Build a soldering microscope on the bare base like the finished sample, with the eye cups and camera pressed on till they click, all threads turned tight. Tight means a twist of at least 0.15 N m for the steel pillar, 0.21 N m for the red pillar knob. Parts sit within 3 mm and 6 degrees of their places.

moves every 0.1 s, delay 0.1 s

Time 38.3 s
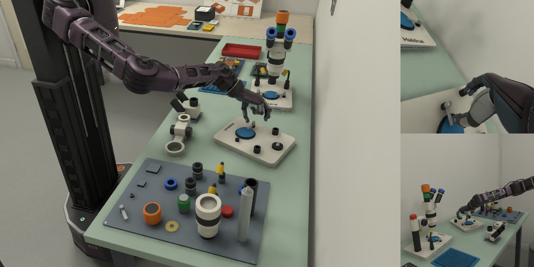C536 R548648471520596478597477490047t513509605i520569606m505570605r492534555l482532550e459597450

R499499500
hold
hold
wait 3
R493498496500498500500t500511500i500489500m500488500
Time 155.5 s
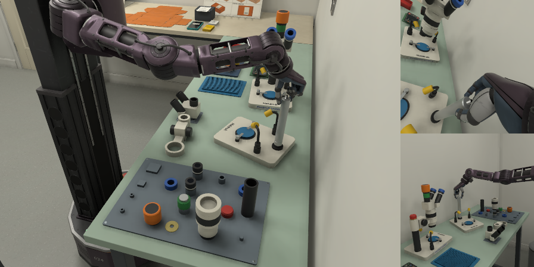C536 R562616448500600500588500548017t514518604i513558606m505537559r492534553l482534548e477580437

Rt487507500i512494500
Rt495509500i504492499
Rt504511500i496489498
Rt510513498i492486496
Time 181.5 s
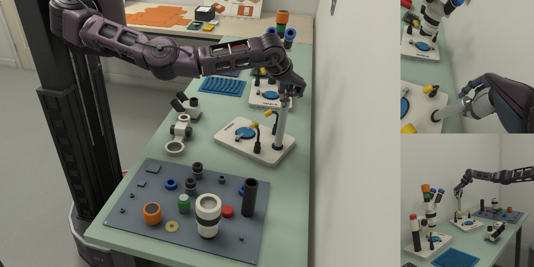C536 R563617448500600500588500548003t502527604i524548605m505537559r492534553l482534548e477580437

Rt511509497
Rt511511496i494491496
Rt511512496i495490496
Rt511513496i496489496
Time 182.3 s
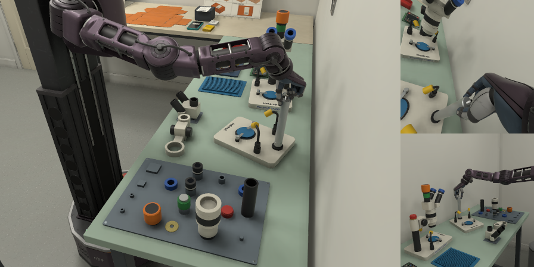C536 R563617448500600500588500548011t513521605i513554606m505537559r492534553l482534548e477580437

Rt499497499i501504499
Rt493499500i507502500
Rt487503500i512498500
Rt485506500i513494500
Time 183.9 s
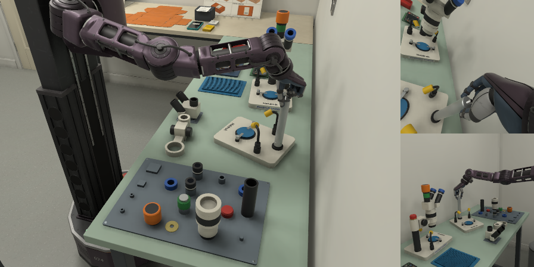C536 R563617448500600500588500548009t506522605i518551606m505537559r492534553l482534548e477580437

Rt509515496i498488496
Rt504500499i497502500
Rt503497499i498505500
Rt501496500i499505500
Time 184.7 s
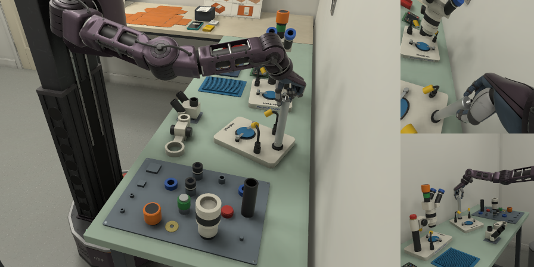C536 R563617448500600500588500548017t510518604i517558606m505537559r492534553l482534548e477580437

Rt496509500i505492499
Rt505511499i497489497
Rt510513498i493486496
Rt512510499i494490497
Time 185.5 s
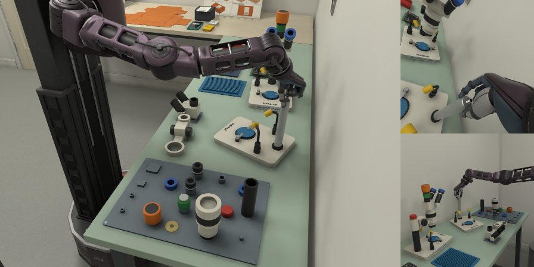C536 R562617448500600500588500548005t502525605i524548605m505537559r492534553l482534548e477580437

Rt513512496
Rt512513496i495490496
Rt511515496i496489496
hold
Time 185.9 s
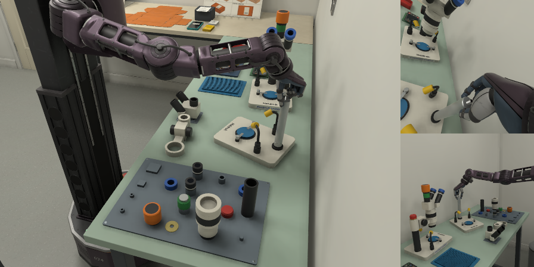C536 R563617448500600500588500548010t508522605i517552606m505537559r492534553l482534548e477580437

Rt505501499i497502500
Rt503498499i498504500
Rt502496499i499505500
Rt498497500i502503500
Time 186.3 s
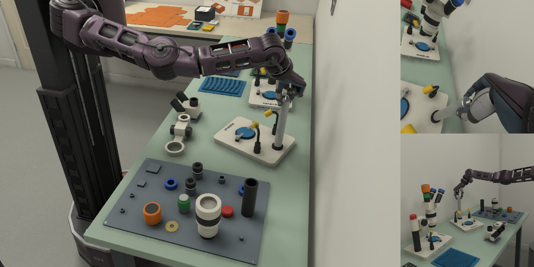C536 R563617448500600500588500548013t514520604i513555606m505537559r492534553l482534548e477580437

R499500501t492499500i508501500
Rt486504500i513497500
Rt486507500i513494500
Rt492508500i507492499
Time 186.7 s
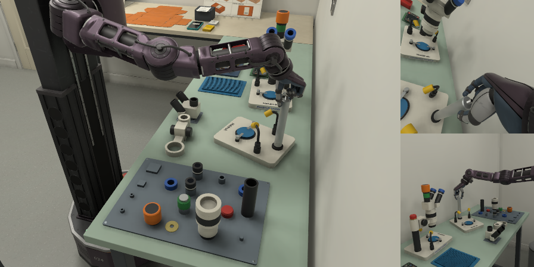C536 R562617448500600500588500548016t507519604i520557606m505537559r492534553l482534548e477580437

Rt501510500i499490499
Rt508513499i493487497
Rt510513498i492487496
Rt512509499i495492497
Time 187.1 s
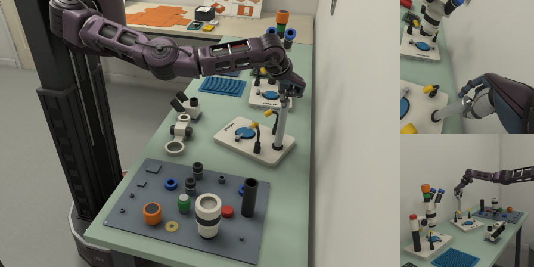C536 R562617448500600500588500548003t500526605i525548605m505537559r492534553l482534548e477580437

Ri495492496
Rt512509498i495492496
Rt512510497
Rt512511496i494491495
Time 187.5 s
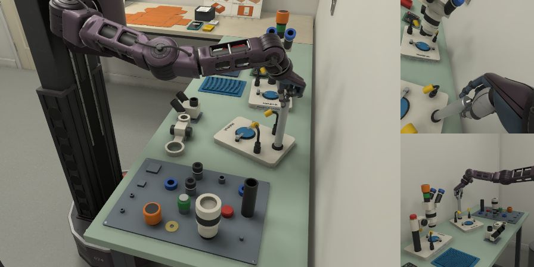C536 R562617448500600500588500548006t503525605i522549605m505537559r492534553l482534548e477580437

Rt511512496i494490496
Rt511513496i495489496
Ri497488496
hold
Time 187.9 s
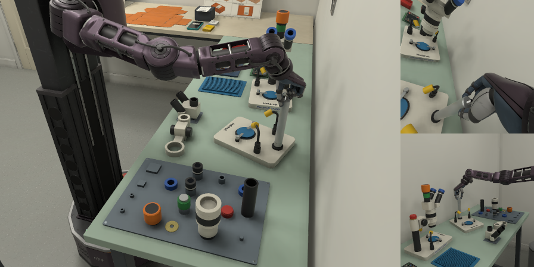C536 R563617448500600500588500548010t510522605i515553606m505537559r492534553l482534548e477580437

Rt502499500i498502500
Rt501496499i499505500
Ri500505500
Rt494498500i505502500
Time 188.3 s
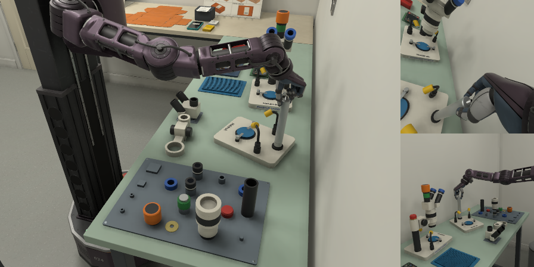C536 R562617448500600500588500548013t514520605i512556606m505537559r492534553l482534548e477580437

Rt488501500i511499500
Rt485505500i514494500
Rt489508500i510493500
Rt498509500i503491499
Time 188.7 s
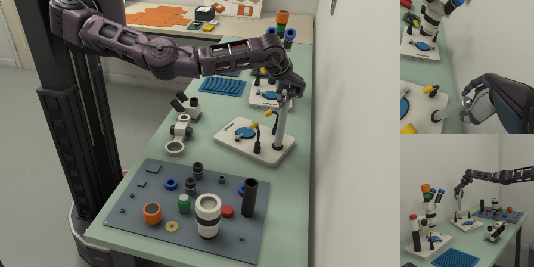C536 R562617448500600500588500548014t503520604i523556606m505537559r492534553l482534548e477580437

Rt506512499i495489497
Rt510513498i492487496
Rt512509499i494491497
hold
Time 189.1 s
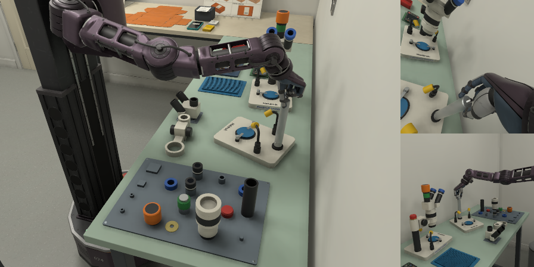C536 R562617448500600500588500548003t500527604i524548605m505537559r492534553l482534548e477580437

Ri495492496
Rt512510498
Rt512511497i494491496
Rt512512496
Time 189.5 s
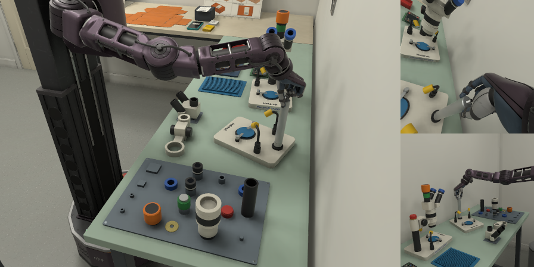C536 R562617448500600500588500548007t503524605i522550605m505537559r492534553l482534548e477580437

Rt512513496i495490496
Rt511514496i496488496
hold
Rt504500499i497501500
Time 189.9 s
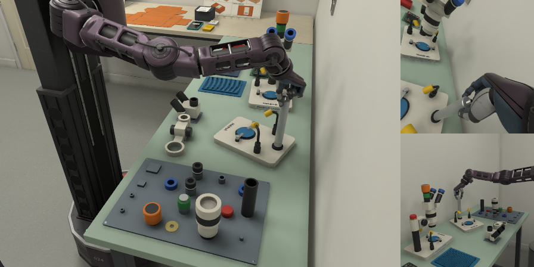C536 R563617448500600500588500548011t510522605i515553606m505537559r492534553l482534548e477580437

Rt502497499i498504499
Rt501496499i499505499
Rt497497500i503503500
Rt491500500i509500500
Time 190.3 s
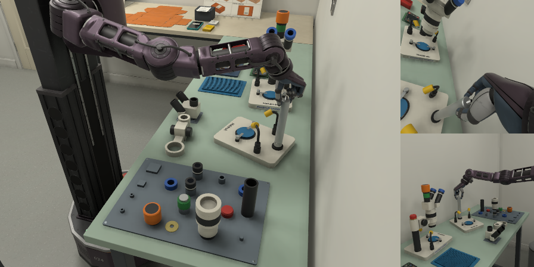C536 R562617448500600500588500548015t514519604i512557605m505537559r492534553l482534548e477580437

Rt486504500i514496500
Rt486507500i512493500
Rt494508500i506492500
Rt503511500i498490499
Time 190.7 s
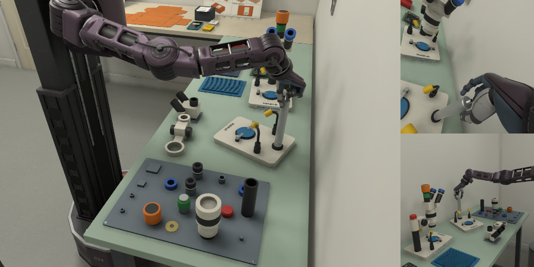C536 R562617448500600500588500548012t501521604i526555605m505537559r492534553l482534548e477580437

Rt509513499i493487497
Rt512510499i493490496
hold
Rt511509498
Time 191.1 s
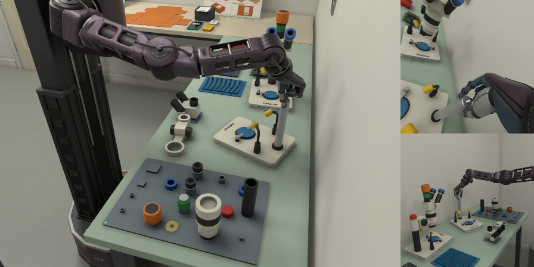C536 R562617448500600500588500548003t501527605i524547605m505537559r492534553l482534548e477580437

Rt511510498i494492496
Rt512510497
Rt512511497i494491496
Rt512513496i495490496
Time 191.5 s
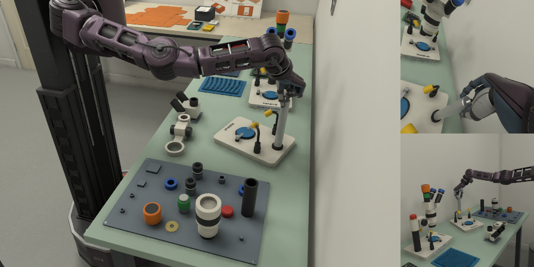C536 R562617448500600500588500548007t504524605i521550605m505537559r492534553l482534548e477580437

Ri496489496
Rt509515495i497488496
Rt505500499i497501500
Rt503498499i498503500
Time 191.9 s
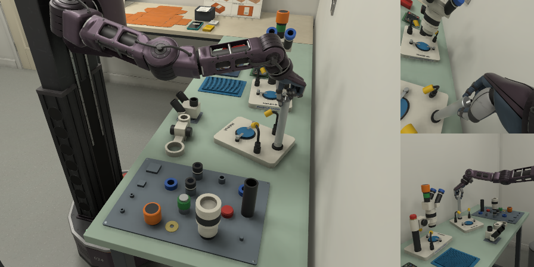C536 R563617448500600500588500548011t511522605i514553606m505537559r492534553l482534548e477580437

Rt502496500i499505500
R499500501t499497500i501504500
Rt493498500i506502500
Rt487502500i512497500
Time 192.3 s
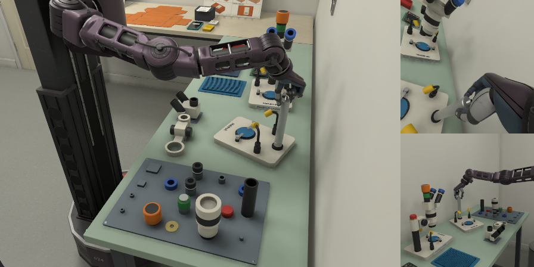C536 R562617448500600500588500548016t514519604i513558606m505537559r492534553l482534548e477580437

Rt485506500i513494500
Rt490508500i508492499
Rt499510500i501491499
Rt508513499i495488497
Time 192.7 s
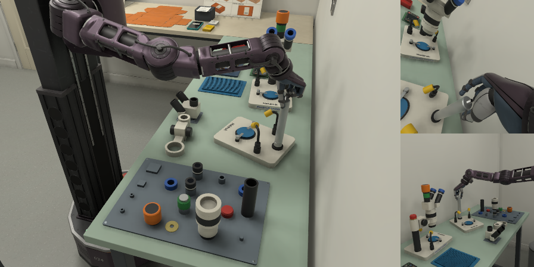C536 R562618448500600500588500548010t499523604i527553606m505537559r492534553l482534548e477580437

Rt511514498i493487496
Rt511509499i494491497
Rt511509499
Rt511509498i494492496
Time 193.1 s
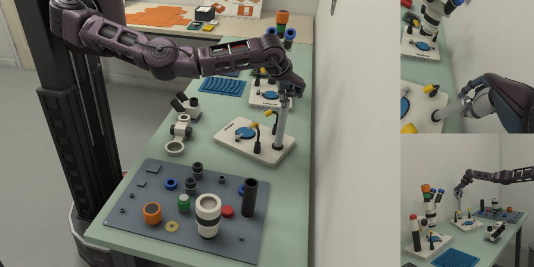C536 R562618448500600500588500548003t501526605i524548605m505537559r492534553l482534548e477580437

Rt512510497i494492496
Rt512511497i494491496
Rt512512496
Rt512514496i496489496
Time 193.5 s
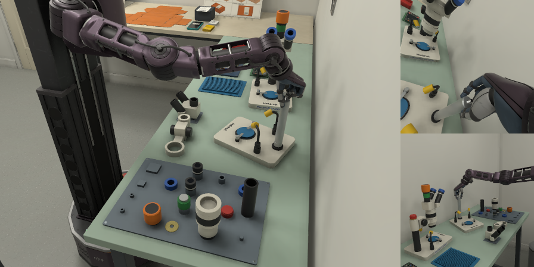C536 R562618448500600500588500548008t505523605i520551606m505537559r492534553l482534548e477580437

Ri497489496
hold
Rt504500499i497502500
Rt502496499i497505500
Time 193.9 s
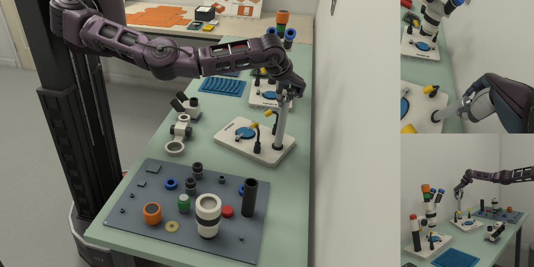C536 R563618448500600500588500548011t512522605i515553606m505537559r492534553l482534548e477580437

hold
Rt496497500i504503500
Rt489501500i510499500
Rt485505500i514495500
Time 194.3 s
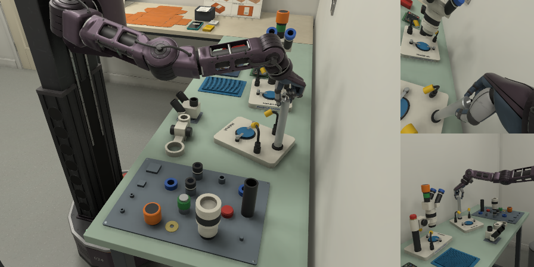C536 R562618448500600500588500548017t514518604i513558606m505537559r492534553l482534548e477580437

Rt487507500i511494500
Rt495509500i504492499
Rt505511499i497489497
Rt510513499i493486496
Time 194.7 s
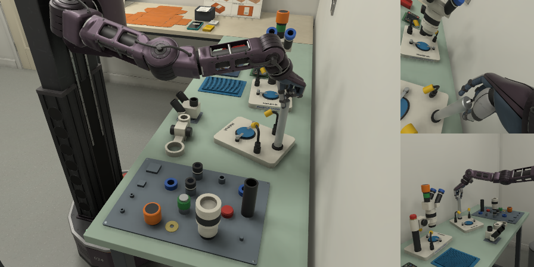C536 R562618448500600500588500548008t498524604i527552606m505537559r492534553l482534548e477580437

Rt512509499i494491497
hold
Rt511509498i494492496
Rt512510498
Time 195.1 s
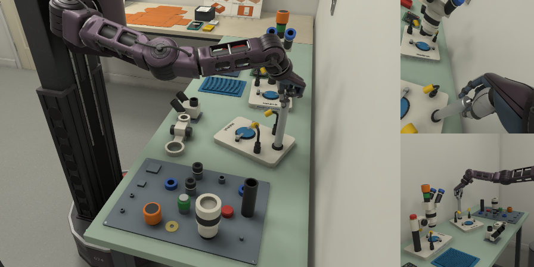C536 R562618448500600500588500548004t501526605i524548605m505537559r492534553l482534548e477580437

Rt512511497i494492496
Rt512512496i494491496
Rt512513496
Rt511514496i496489496
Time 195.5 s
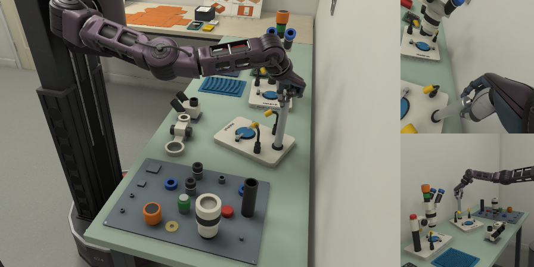C536 R562618448500600500588500548009t506523605i519551605m505537559r492534553l482534548e477580437

hold
Rt504500499i497501500
Rt503498499i499504500
Rt502496499i499505500
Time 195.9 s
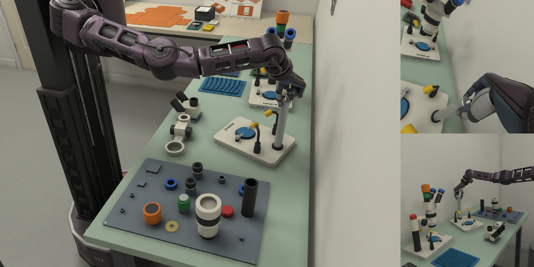C536 R563618448500600500588500548011t513522605i513554606m505537559r492534553l482534548e477580437

Rt498497500i501504500
Rt491499500i507501500
Rt486503500i513496500
Rt486507500i514493500
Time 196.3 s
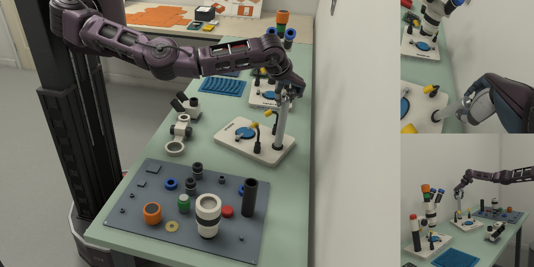C536 R562618448500600500588500548017t511518604i515559606m505537559r492534553l482534548e477580437

Rt492508500i507492499
Rt501510500i499490498
Rt508513499i493488497
Rt511513498i493488496
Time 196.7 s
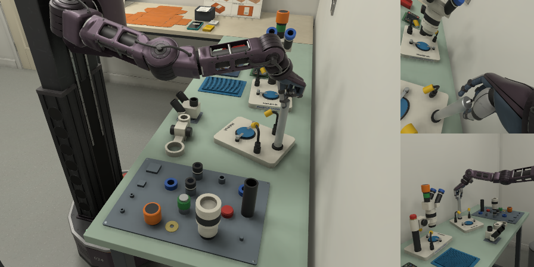C536 R562618448500600500588500548005t499525604i526550605m505537559r492534553l482534548e477580437

Rt512509499i495492497
Ri495492497
Rt511509498i494492496
Rt512510497i494492496
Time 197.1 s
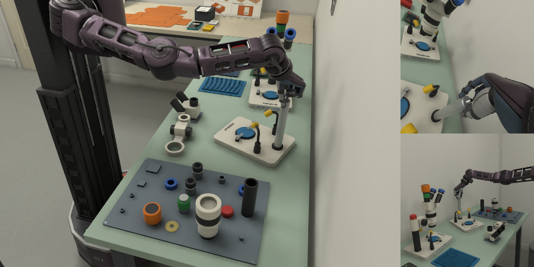C536 R562617448500600500588500548005t502525605i524548605m505537559r492534553l482534548e477580437

Rt512511497i494491496
Rt512513496i495490496
Rt511514496i495489496
Rt510515495
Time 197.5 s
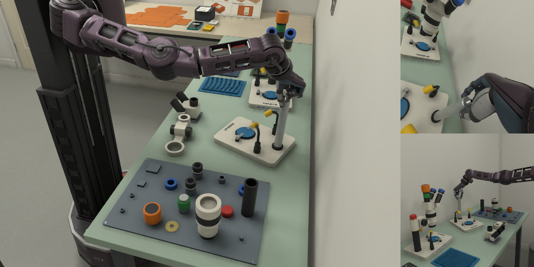C536 R562618448500600500588500548010t507522605i518552605m505537559r492534553l482534548e477580437

hold
Rt503499499i499502500
Rt501496500i499505500
Rt499496500i500505500
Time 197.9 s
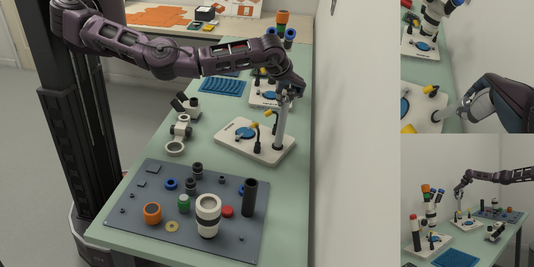C536 R563618448500600500588500548011t514521604i513554606m505537559r492534553l482534548e477580437

Rt494498500i505502500
Rt488501500i511499500
Rt486506500i514494500
Rt489508500i510493500
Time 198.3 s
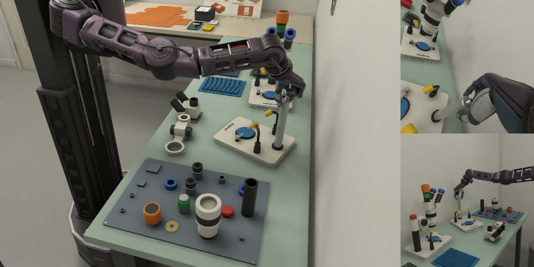C536 R562618448500600500588500548016t508518604i518558606m505537559r492534553l482534548e477580437

Rt498509500i503491499
Rt506512499i496489497
Rt510513498i492487496
Rt512509499i494491497
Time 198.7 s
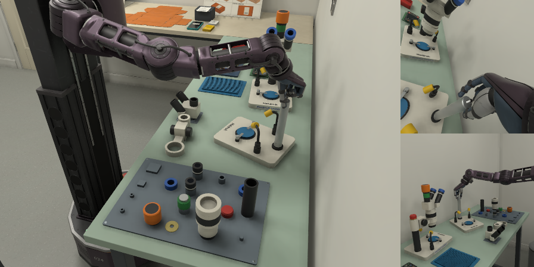C536 R562618448500600500588500548004t500526605i526548605m505537559r492534553l482534548e477580437

hold
R500500502t512509498i495492496
Ri494492496
Rt512511497i494492496
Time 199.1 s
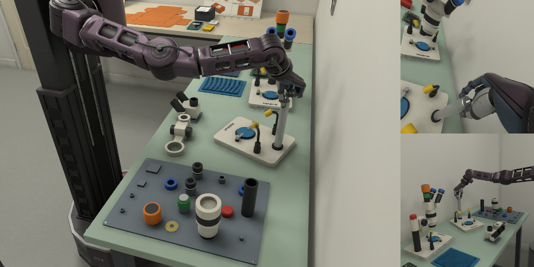C536 R562618448500600500588500548005t503525605i523548605m505537559r492534553l482534548e477580437

Rt512512496i494491496
Rt511513496
Rt510514496i496489496
Rt510515496
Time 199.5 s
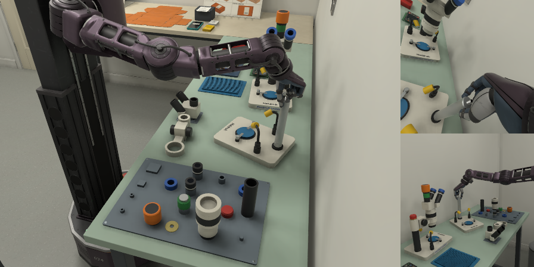C536 R562618448500600500588500548010t507522604i517552605m505537559r492534553l482534548e477580437

Rt507500499i497503500
Rt506497499i498505500
R500499499500501499500t504496499i499506500
R500499500t498497500i503504500
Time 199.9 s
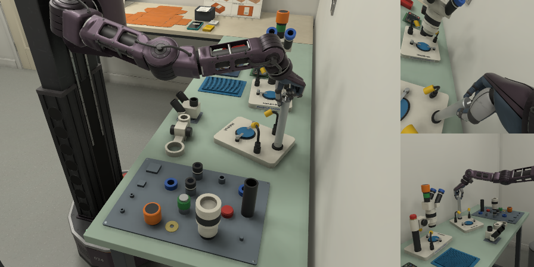C536 R562618448500600500588500548013t513520604i513555605m505537559r492534553l482534548e477580437

Rt491500500i509501500
Rt486505500i513496500
Rt486507500i512493500
Rt493508500i506492499
